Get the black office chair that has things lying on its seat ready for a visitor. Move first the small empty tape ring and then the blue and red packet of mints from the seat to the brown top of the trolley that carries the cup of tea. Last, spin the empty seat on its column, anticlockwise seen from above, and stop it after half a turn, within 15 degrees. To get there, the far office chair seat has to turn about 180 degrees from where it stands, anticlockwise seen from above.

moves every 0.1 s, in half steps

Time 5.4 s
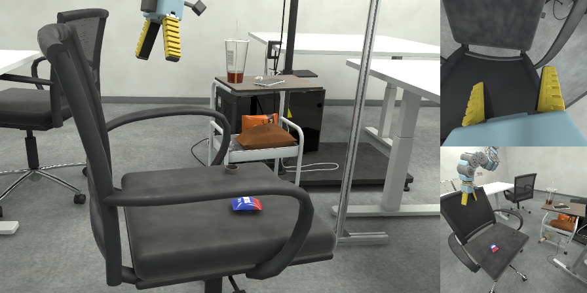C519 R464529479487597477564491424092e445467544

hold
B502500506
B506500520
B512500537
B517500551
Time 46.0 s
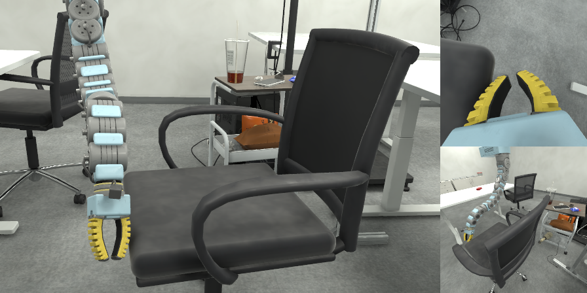C519 R444629438511583445421473444015e419565527

R513500492500500500500
R507500495
hold
hold
hold
hold
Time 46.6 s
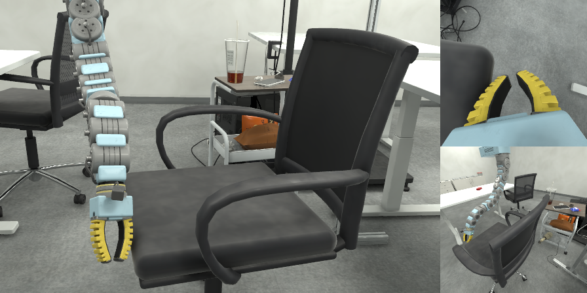C519 R445629437511583445421473444015e420564526

R493482505500500500510
R483464508500500500513
R474444516e494502527
R468428520500500500526e496496533
R470414528e501490534
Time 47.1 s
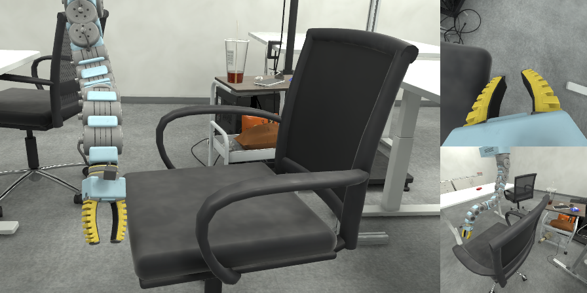C519 R440617440511583445421473444041e419564532

R476406533500500500534
R480412533
R484420528500502502518
R489440524
R494462517
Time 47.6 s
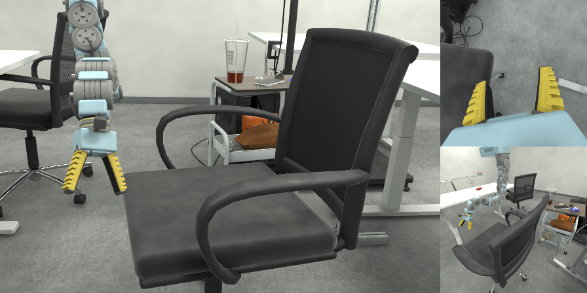C519 R435594449511582444421473445086e419560538

R495478509
hold
hold
hold
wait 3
R500502502
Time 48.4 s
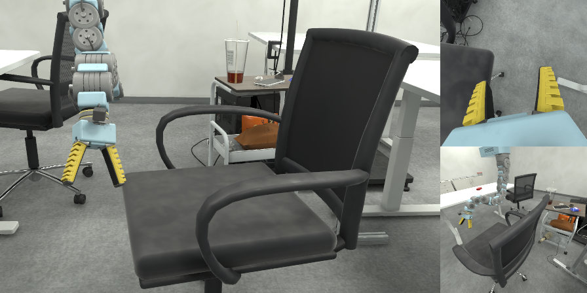C519 R435592450511583445421473445086e420559538

hold
hold
hold
hold
hold
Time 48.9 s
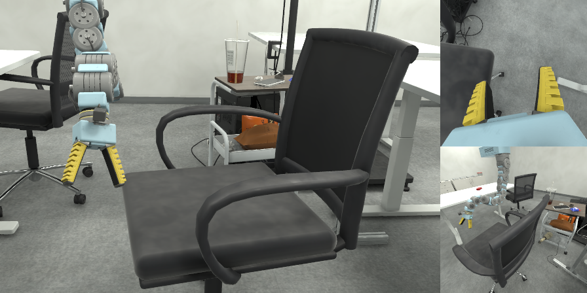C519 R435592450511583445421473445086e420559538

hold
hold
hold
hold
hold
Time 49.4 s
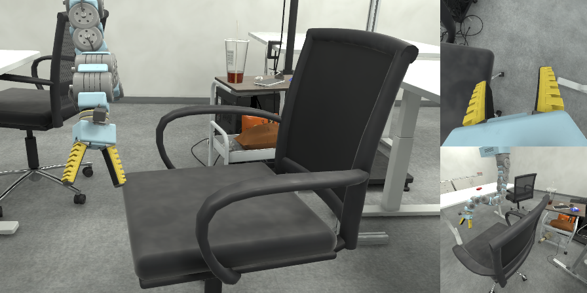C519 R435592450511583445421473445086e420559538

done
